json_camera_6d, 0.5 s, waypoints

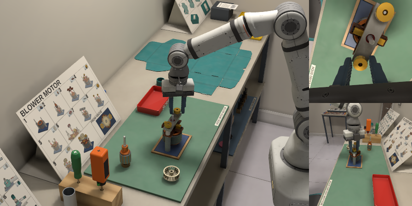R 83 25 1640, 0 83 55, -100 5 -7, 32. Camera 1067, 0 -83 -55
{"arm": {"position": [0.083, 0.025, 1.640], "rotation": [0.088, 0.551, -0.830, -0.996, 0.050, -0.073], "gripper": 0.032}}

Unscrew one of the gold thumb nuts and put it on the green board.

{"arm": {"position": [0.083, 0.025, 1.639], "rotation": [-0.884, 0.260, -0.388, -0.467, -0.490, 0.736], "gripper": 0.032}}
